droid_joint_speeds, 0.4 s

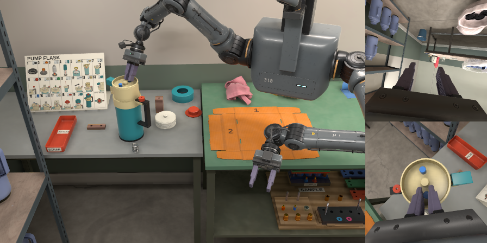R joints 148 27 81 114 73 14 -46, 203 -675 1041, 52 -11 -85, -22 -98 0, 14. L joints 70 28 -97 118 -10 -89 106, 537 20 924, 92 0 -39, 0 100 0, 49. Torso joints 333. Base. Camera 1534 189 1876, -75 -34 -57, -40 92 -3

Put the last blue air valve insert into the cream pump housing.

[0.00, 0.00, 0.00, 0.00, 0.00, 0.00, 0.00, 0.74, 0.00, 0.00, 0.00, 0.00, 0.00, 0.00, 0.00, 0.47, 0.000, 0.000, 0.000, 0.000]
